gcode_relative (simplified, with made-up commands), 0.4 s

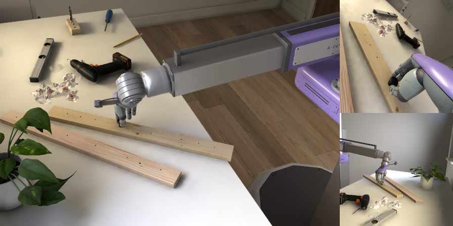R 224 772 44, 1 0 -100, 99 -17 1, 19, tips 12 30 122, 21 64 123, 3 63 123, -13 57 120, -28 59 108. Camera -674 1044 842, 69 -34 -63, -41 -91 5

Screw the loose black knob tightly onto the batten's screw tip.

G91 G1 X0.4 Y0.3 Z0.2 A0.1 B0.4 C-0.6 S20.8
M100 (thumb) -11.1 -19.7 6.9
M100 (index) 1.4 14.0 3.2
M100 (middle) -0.6 8.5 2.9
M100 (ring) 0.0 0.9 0.0
M100 (little) 0.0 1.0 -0.1
